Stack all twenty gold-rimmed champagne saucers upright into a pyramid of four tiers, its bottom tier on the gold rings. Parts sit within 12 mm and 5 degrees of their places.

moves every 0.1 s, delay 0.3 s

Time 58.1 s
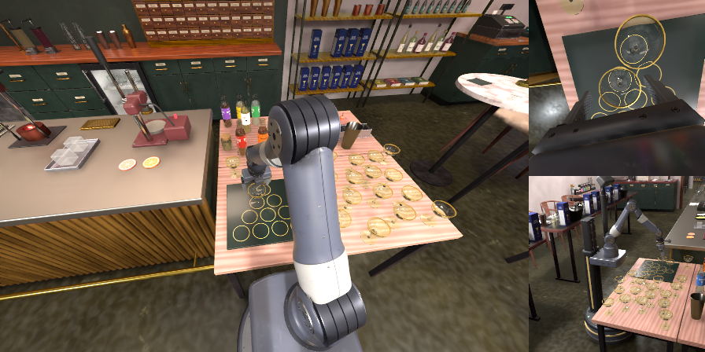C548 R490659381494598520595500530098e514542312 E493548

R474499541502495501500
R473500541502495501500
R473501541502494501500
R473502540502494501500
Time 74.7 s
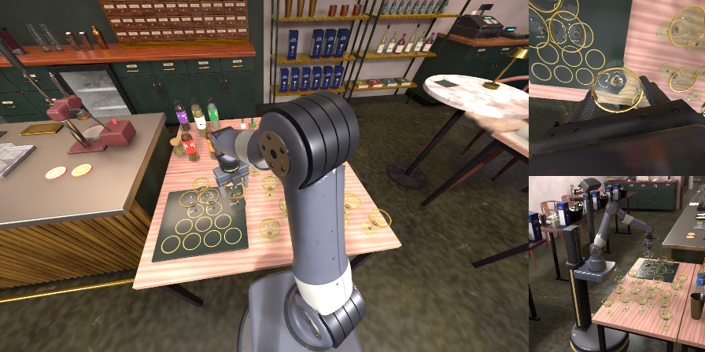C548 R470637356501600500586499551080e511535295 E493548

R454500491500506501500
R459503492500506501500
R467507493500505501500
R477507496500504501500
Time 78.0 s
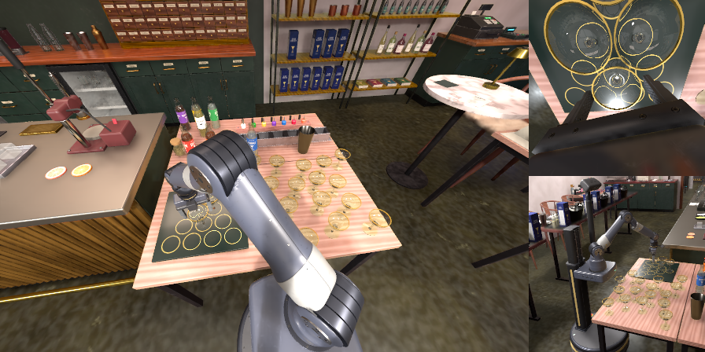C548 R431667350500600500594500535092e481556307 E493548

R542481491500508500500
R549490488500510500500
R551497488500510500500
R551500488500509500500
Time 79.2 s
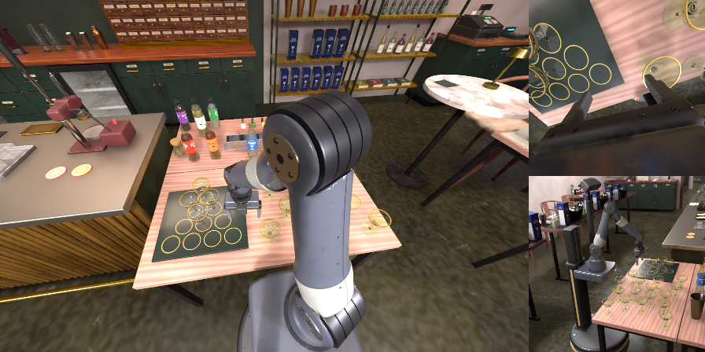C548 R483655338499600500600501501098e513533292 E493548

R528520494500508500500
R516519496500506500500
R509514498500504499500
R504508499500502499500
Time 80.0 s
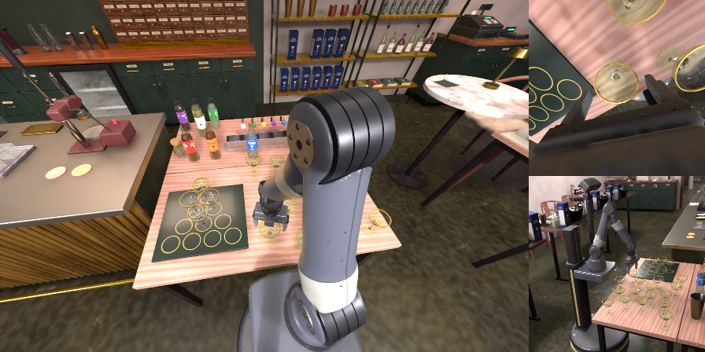C548 R505666333500600500598500482098e520532295 E493548

R500515500500500500497
R500516500
R500512500500500500497
hold
R501501499
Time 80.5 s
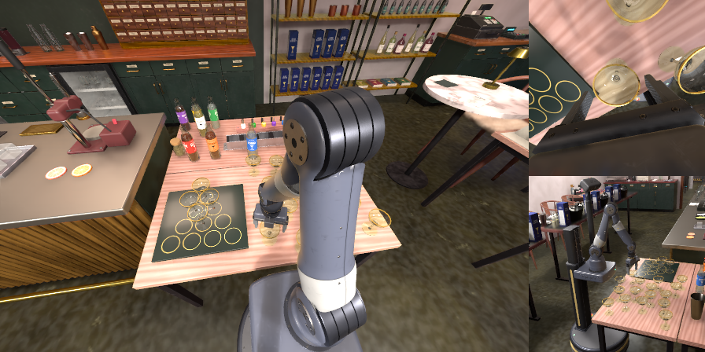C548 R505669333500600500598500482095e518534298 E493548

hold
R501500500500500500497
hold
R500500500500500501497
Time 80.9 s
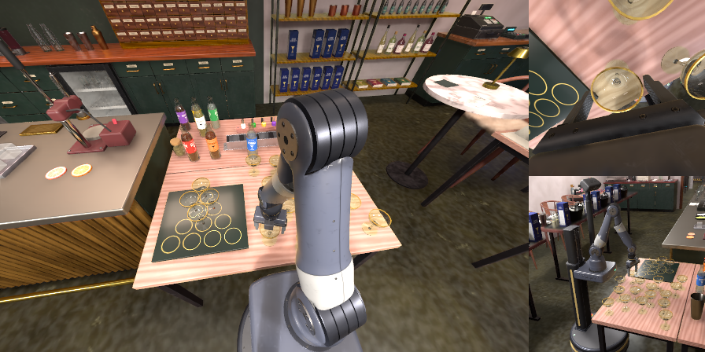C548 R505672333500600500598500482092e517536302 E493548

hold
R501499499500500500497
hold
R501500500500500500497
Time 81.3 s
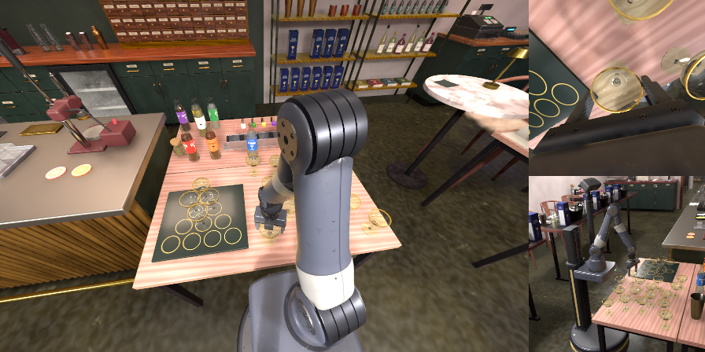C548 R505673333500600500598500482086e517536302 E493548

hold
R500500500500500500497
R500499499
hold
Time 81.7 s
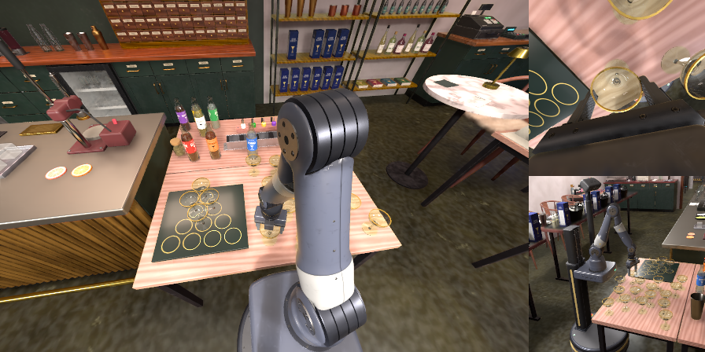C548 R505672333500600500598500482080e517536302 E493548

hold
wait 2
R501492500
R500484500
R497473500500501500500
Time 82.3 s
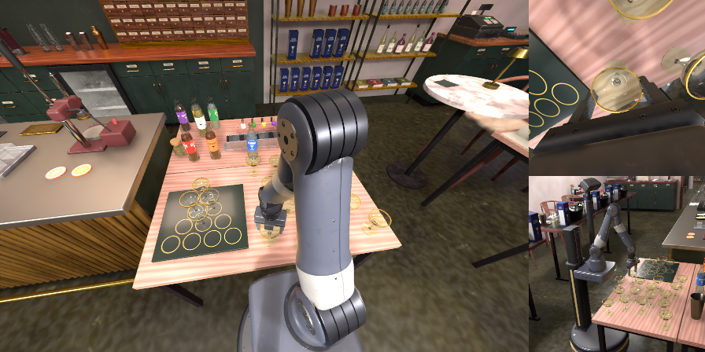C548 R505672333500600500598500482079e517536302 E493548

R491465501
R480462503500503500500
R469463504500505500500
R461468505500506500500
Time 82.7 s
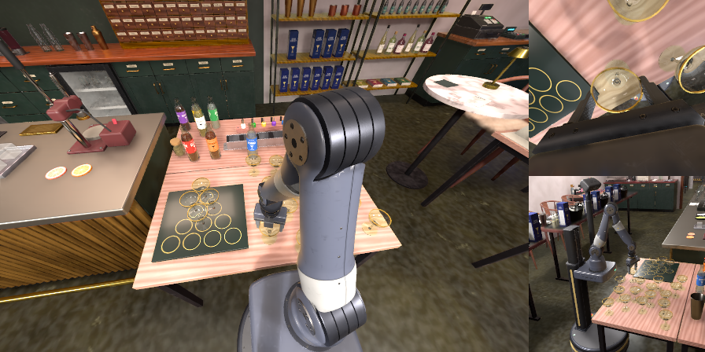C548 R504666333500600500598500481079e519533295 E493548

R457473506500507500500
R455475506500507501500
R455476506500507501500
R454477506500507501500
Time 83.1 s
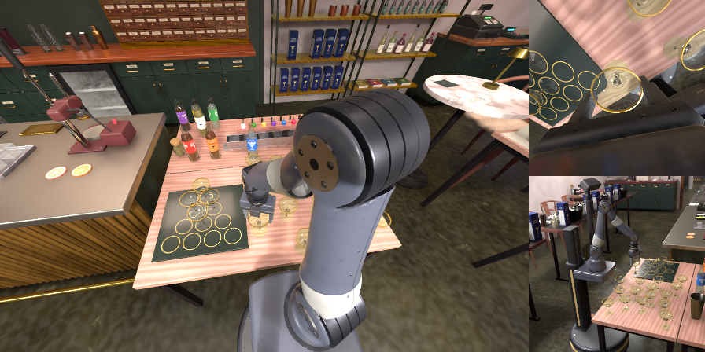C548 R492650335501600500597500475079e520529285 E493548

R453480507500507500500
R452485507500507500500
R451489507500507501500
R449493506500507501500
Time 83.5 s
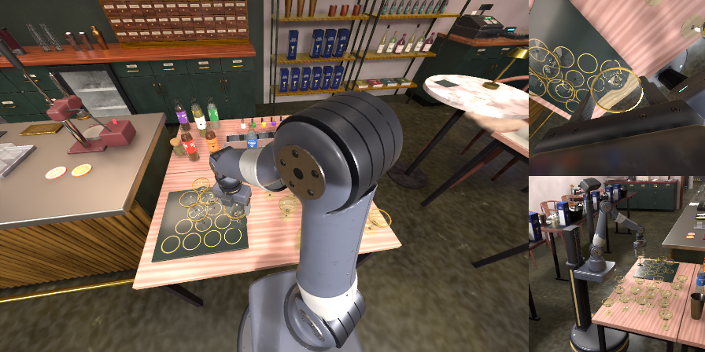C548 R472640338500600500593500464079e515530285 E493548

R449497506500507501500
R450499507500507501500
R450499507500507501500
R449499507500507500500
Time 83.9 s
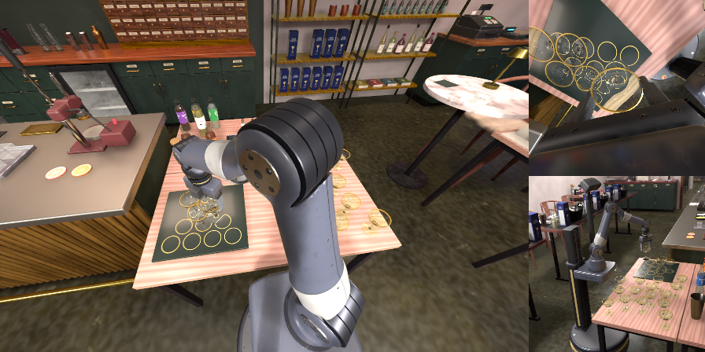C548 R450635341501600500589500454079e504535290 E493548

R450499506500507500500
R456503506500507501500
R466507505500506501500
R477507503501504501500
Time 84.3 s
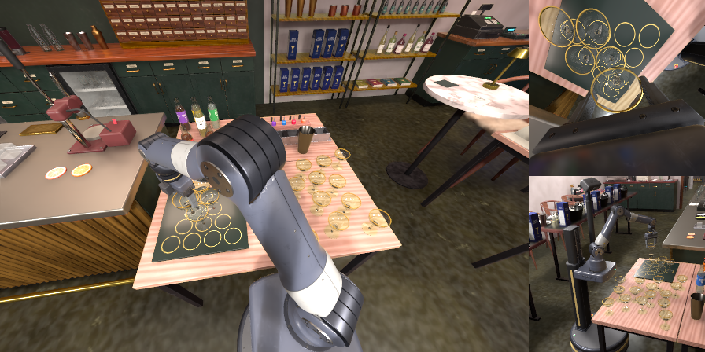C548 R427635344501600500584499445079e489544296 E493548

R485505502501503501500
R493501501
R498500500
hold
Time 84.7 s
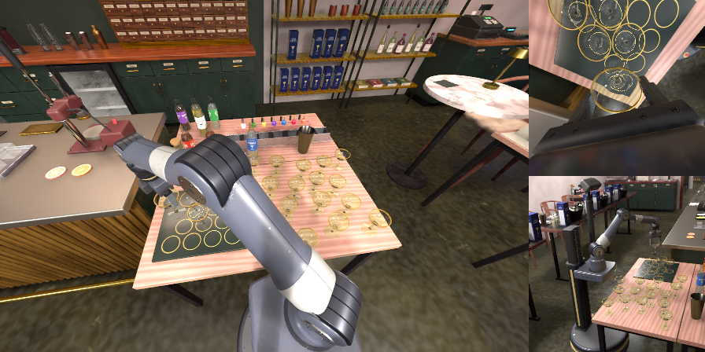C548 R412638347501600500578499438079e478554300 E493548

hold
R500506499
R500516499499500500500
R500526500
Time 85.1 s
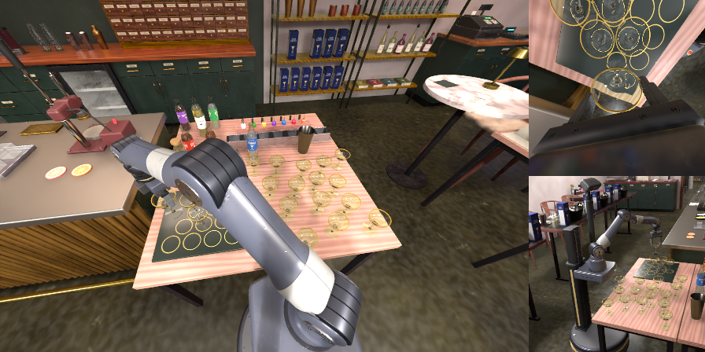C548 R409638347500600500577500437079e477556301 E493548

R500534501
R500541500
R501545499
R501539499
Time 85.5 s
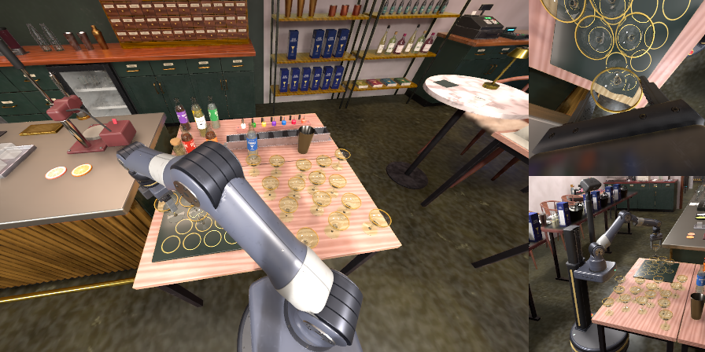C548 R409647347500600499577499437079e475558302 E493548

R501527499
R501516499
R501509500
R501504500
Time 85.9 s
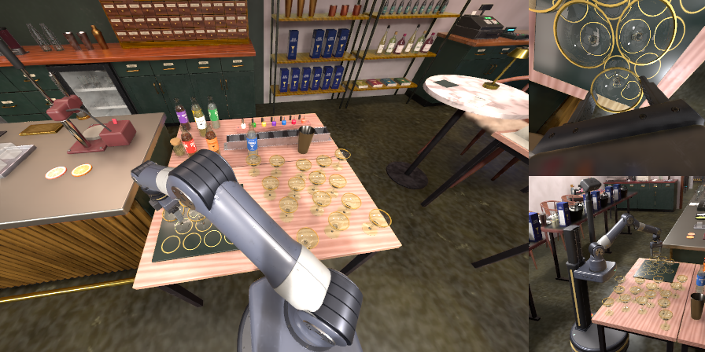C548 R409665347500600499577499437079e471565305 E493548

R501502500500500501512
hold
hold
hold
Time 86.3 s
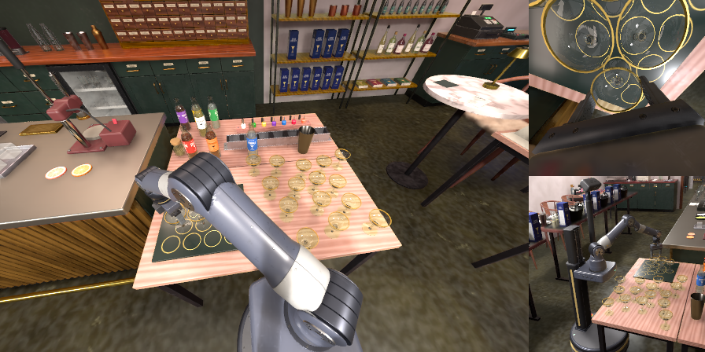C548 R409669347500600499578500437079e469568306 E493548

R501500499
hold
hold
hold
R501491499
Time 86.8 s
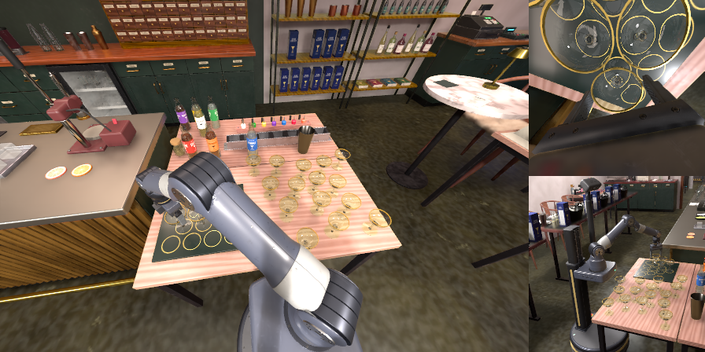C548 R408670347499600499578500437091e469568306 E493548

R502482500
R507471502
R515466506500499500507
R530471513500497500500
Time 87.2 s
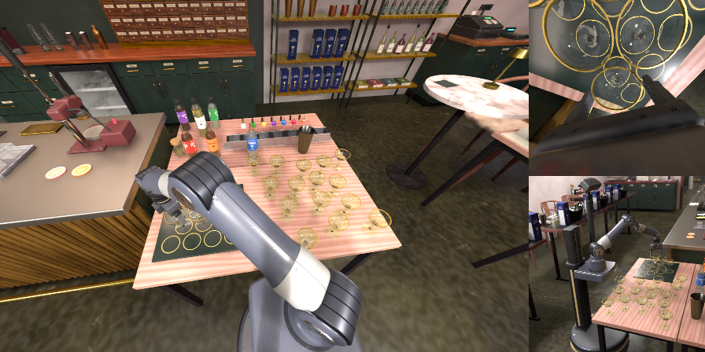C548 R409667347499600499578500437091e470567306 E493548

R543481520500496500500
R550491522500495500500
R551497523500494500500
R552499523500494499500
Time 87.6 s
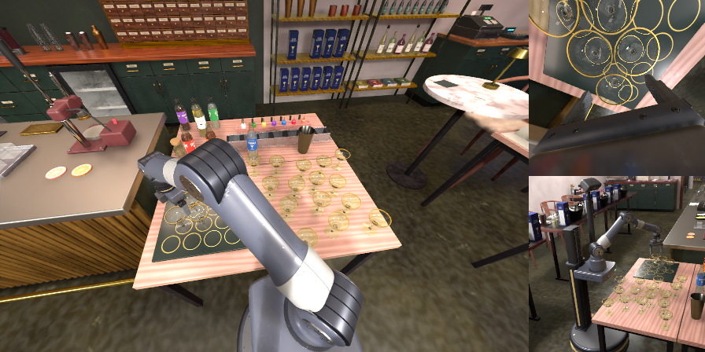C548 R418655351499600499579500439098e476559305 E493548

R552499523501494499500
R552500523501494500500
R551500523500495500500
R550499523500495500500
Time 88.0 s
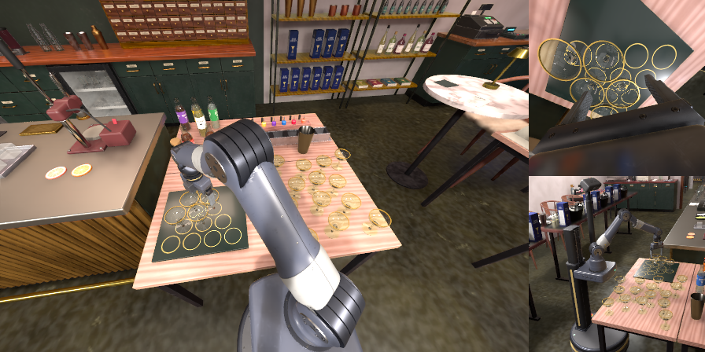C548 R440654361500600499584500446098e488551308 E493548

R551499523500494499500
R553500523501494499500
R551501523501494500500
R552502523500494500500
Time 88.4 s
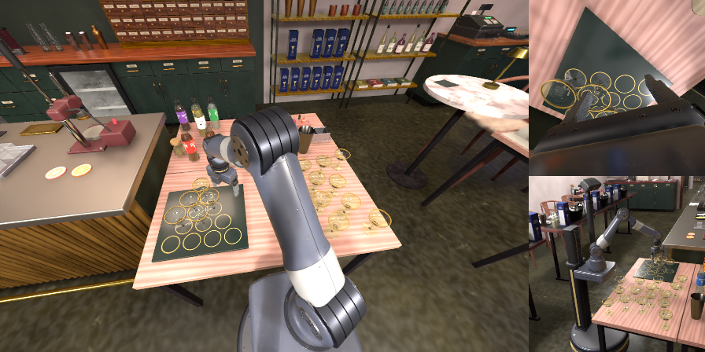C548 R462654371499600499589500454098e499548312 E493548

R552503523500494500500
R551505523500494499500
R548507522501495499500
R540514518501495500500
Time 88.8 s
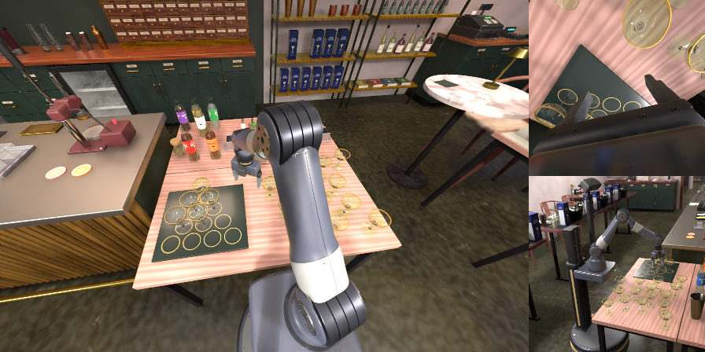C548 R485655381499600499593500462098e509547317 E493548

R529520512500495500500
R517519507500496500500
R509515504
R504508501501499499500
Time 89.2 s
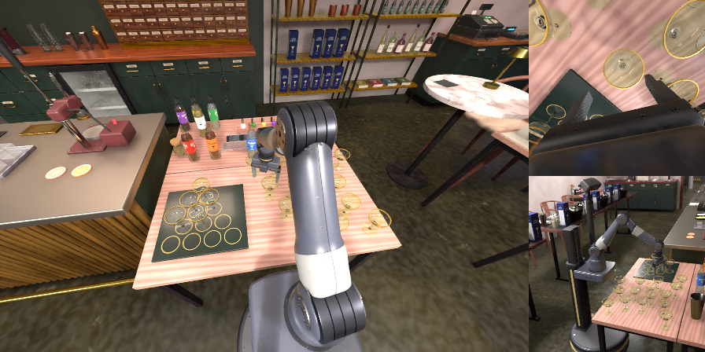C548 R504660390499600500595500470098e518549323 E493548

hold
hold
R500499499
hold
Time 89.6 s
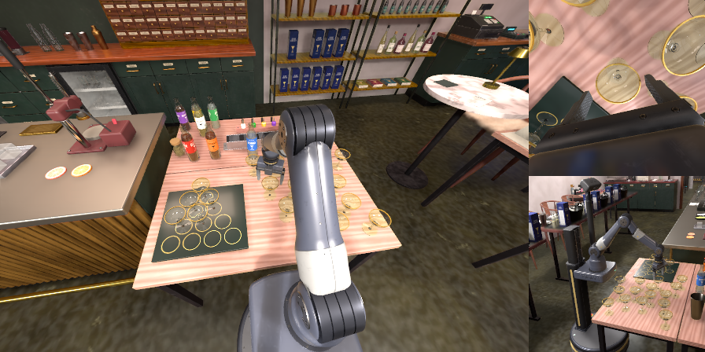C548 R507666391500600500596500473098e520553327 E493548

hold
R501506499
R502512498500500501497
R502514498
R501511499500500500497
R501506499
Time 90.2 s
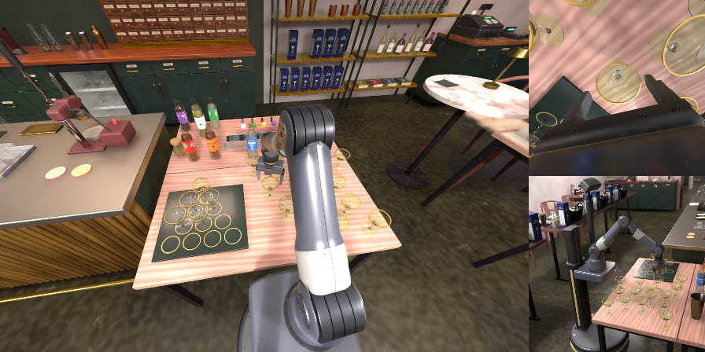C548 R507667391500600500596500473098e519553328 E493548

hold
hold
R500499499500500500497
hold
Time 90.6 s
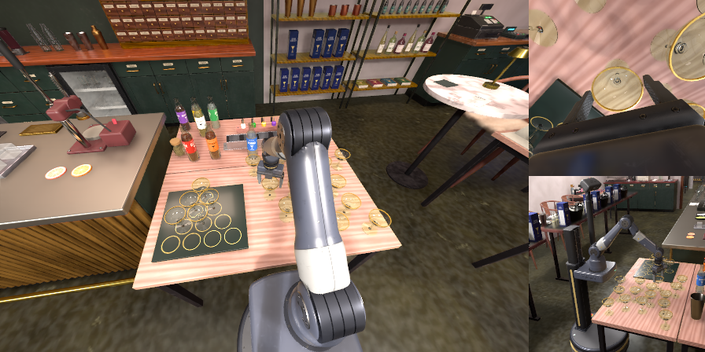C548 R508672391500600500596500473092e519556329 E493548

R501499499500500500497
R501499499
R501499499500500500497
hold
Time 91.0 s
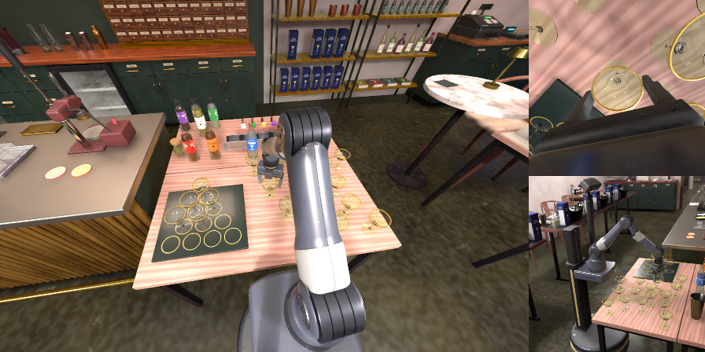C548 R508672391500600500596500473089e519556330 E493548

R500500500501500500497
hold
hold
hold
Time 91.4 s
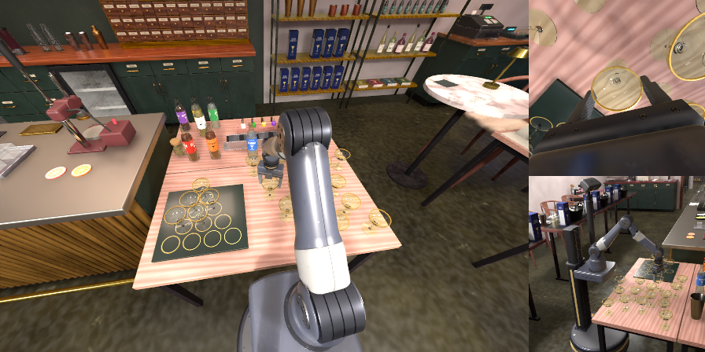C548 R508672391500600500596500473083e519556330 E493548

R501492499
R500482498
R496471496
R491463492500499500500
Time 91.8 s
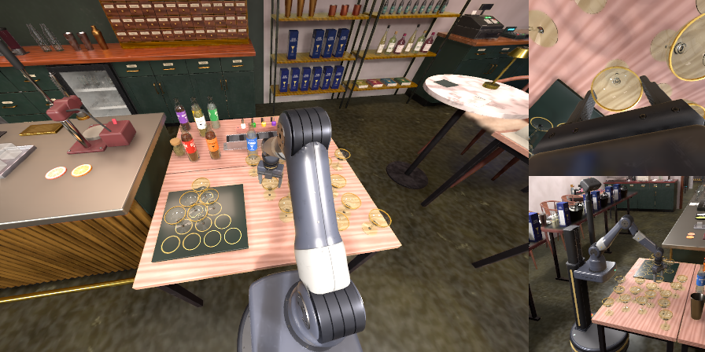C548 R508672391500600500596500473082e519556329 E493548

R481460485500497500500
R472462477500496500500
R465468472500496500500
R462472470499495501500
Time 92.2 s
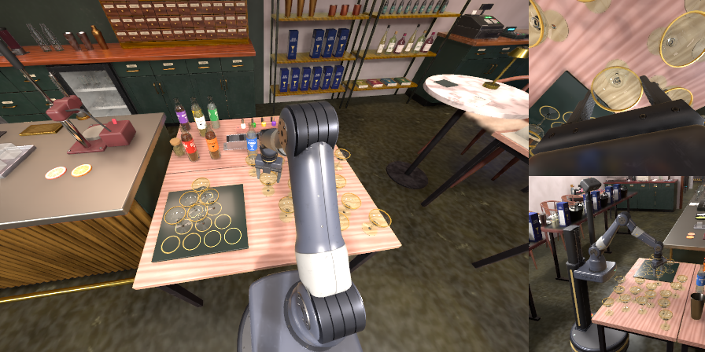C548 R504659389500600501597500474082e519550323 E493548

R461475470499495501500
R461476470500495500500
R460477468500494500500
R459480469500494500500
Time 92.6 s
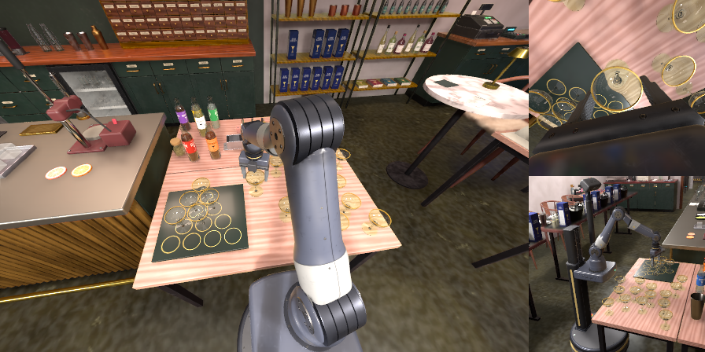C548 R489645377500600500598500481082e515542312 E493548

R458485468500495500500
R458490467500495501500
R458495467499495501500
R456497467499495500500
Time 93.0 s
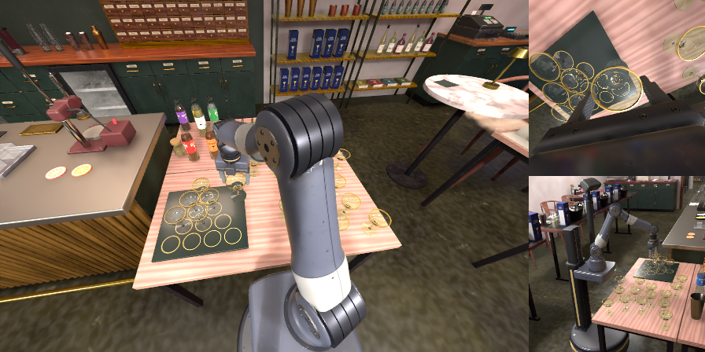C548 R470636364501600501599499489082e510537301 E493548

R455499467500494500500
R456499466500494501500
R458498466500495501500
R458499467500495501500
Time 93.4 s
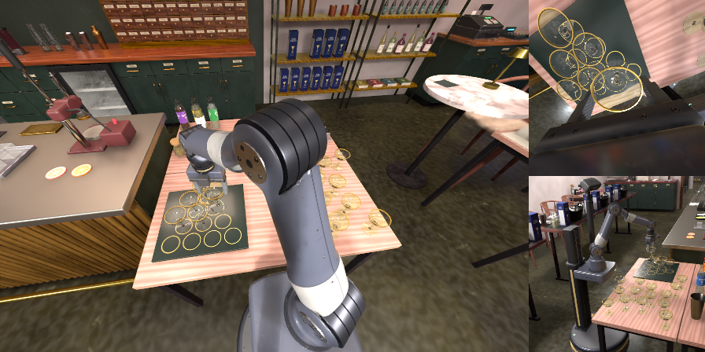C548 R450634350501600500600499497082e503537296 E493548

R463503472500495500500
R470507477499496500500
R480507484499497501500
R488506489500498501500
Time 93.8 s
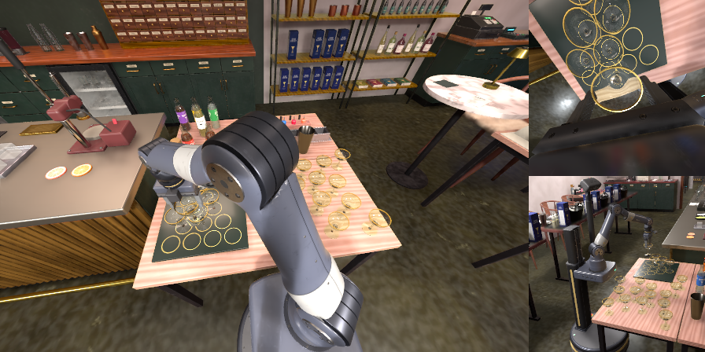C548 R431635336500600501600500506082e495539291 E493548

R494503495
R498500498500499500500
hold
hold
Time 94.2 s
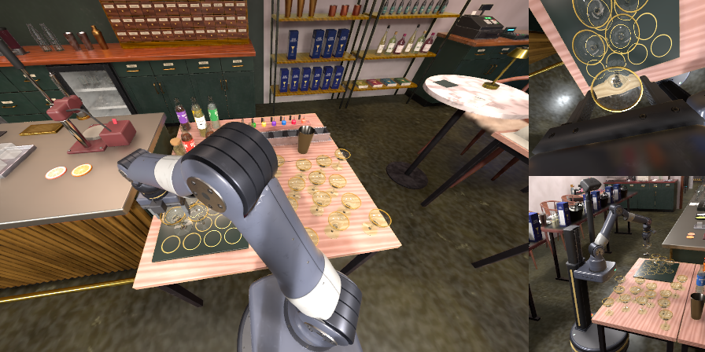C548 R423638330500600500600500509082e489542290 E493548

hold
R501507500
R501516500
R501526500
R501534500
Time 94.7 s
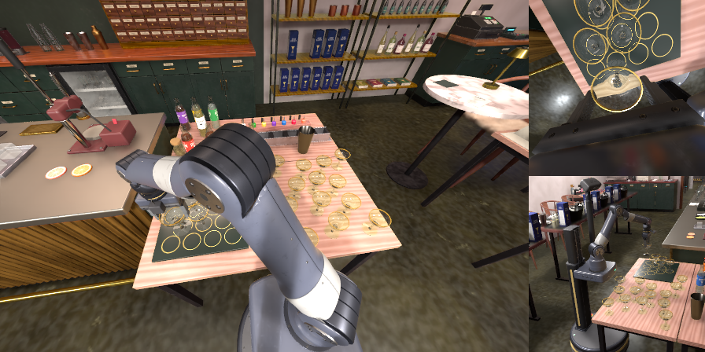C548 R422638330500600500599500510082e488542290 E493548

R502542499
R501544499
R501538499
R501527500
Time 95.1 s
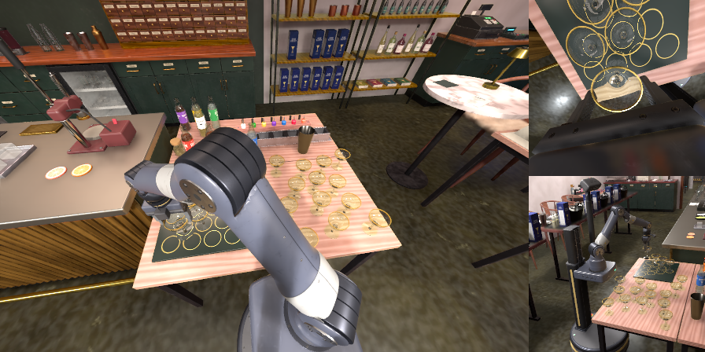C548 R422649330500600500599500510082e484546292 E493548

R502517500
R502510500
R501505500
R501502499500500500512
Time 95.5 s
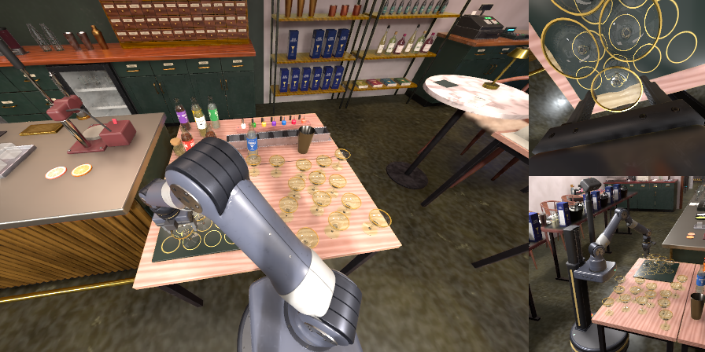C548 R422666330500600500599500510082e478552296 E493548

hold
hold
hold
hold
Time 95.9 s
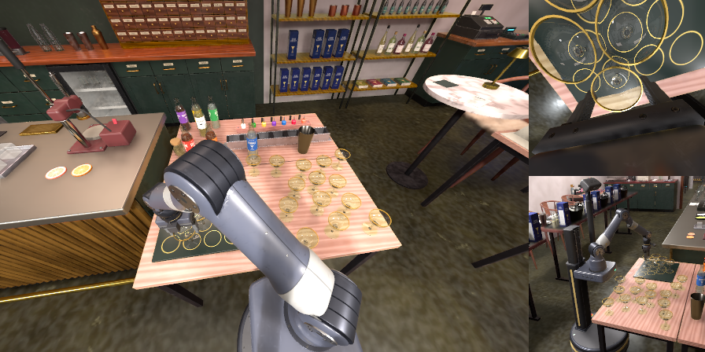C548 R422669330500600500599500510082e477554297 E493548

hold
R501492500
R501483501
R504472506
R509467513501501501504
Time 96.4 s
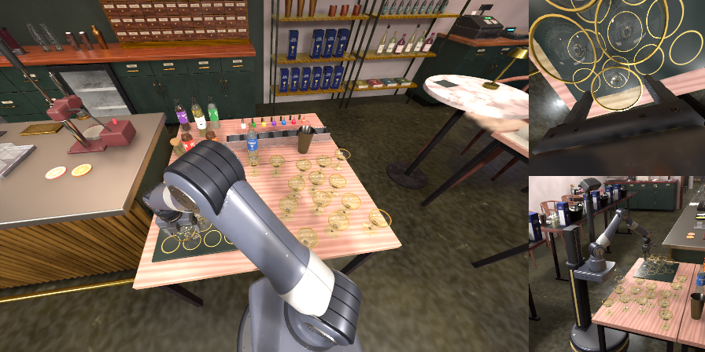C548 R422669330500600500599500510094e477554297 E493548

R517473527
R525484539502501500500
R529492548502502500500
R529497548503503500500
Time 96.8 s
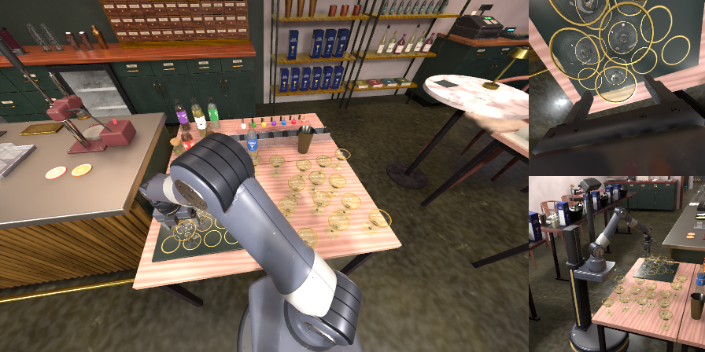C548 R424658333500600501600500510098e482549295 E493548

R529499549503503500500
R529500547503502500500
R529500547503502500500
R529500548503503499500
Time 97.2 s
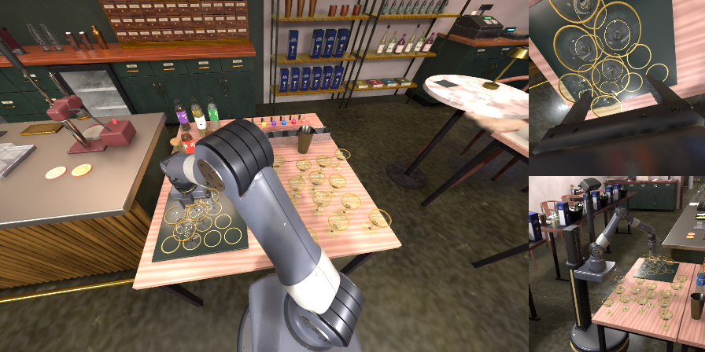C548 R436654352499600504600500507098e488548302 E493548

R529499548503503499500
R530499548503502500500
R530499549504502501500
R529500548503503500500
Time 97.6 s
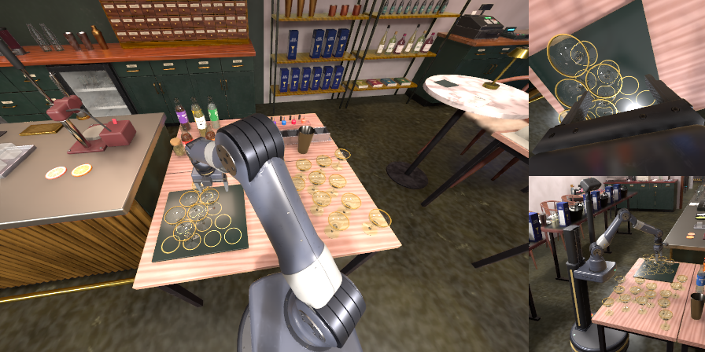C548 R448654373500600507600500503098e493551312 E493548

R529501547503503500500
R530502548503502500500
R529502547504502500500
R529502547504503500500
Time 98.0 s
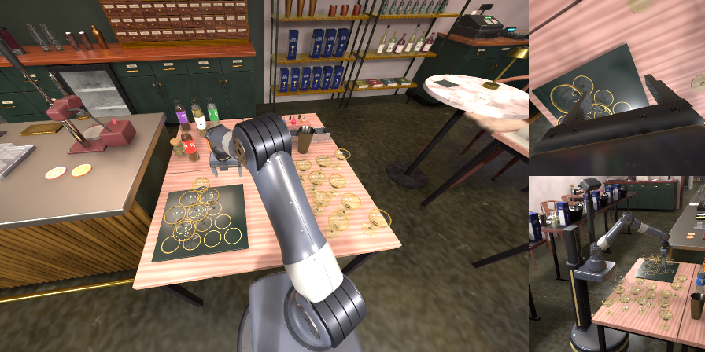C548 R461654394501599511600500499098e498556322 E493548

R529503548503503500500
R528506546503502500500
R523513537503502500500
R517519526503502500500
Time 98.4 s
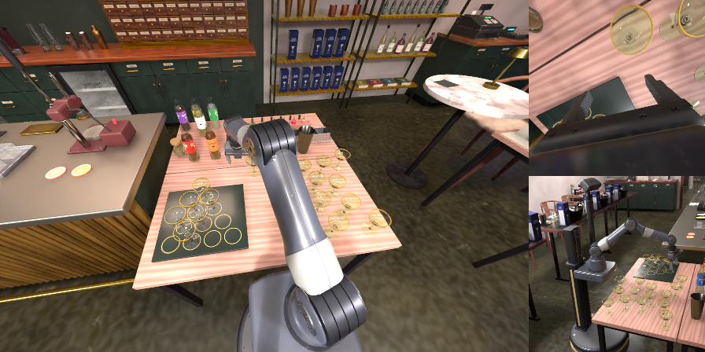C548 R474656415501599516600500495098e503565332 E493548

R510518516503502500500
R505514508
R502507503
R502503500
